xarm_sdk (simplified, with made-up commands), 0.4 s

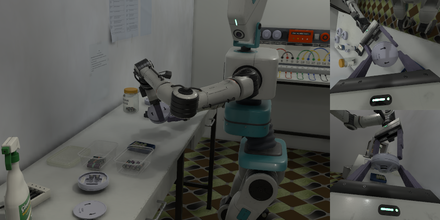R 414 107 122, 36 92 14, 91 -38 18, 102. L 416 128 150, -7 -59 -81, -48 73 -49, 98. Base. Camera 1 1657 648, 23 -92 -30, -97 -25 2
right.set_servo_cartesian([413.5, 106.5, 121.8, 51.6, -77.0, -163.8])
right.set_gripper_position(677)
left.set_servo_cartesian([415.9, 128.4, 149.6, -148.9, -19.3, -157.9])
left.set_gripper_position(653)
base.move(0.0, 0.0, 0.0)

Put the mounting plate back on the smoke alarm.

right.set_servo_cartesian([414.1, 107.6, 123.2, 48.8, -77.1, -160.9])
right.set_gripper_position(611)
left.set_servo_cartesian([415.5, 124.8, 144.8, -144.0, -11.6, -174.4])
left.set_gripper_position(587)
base.move(0.0, 0.1, 0.0)
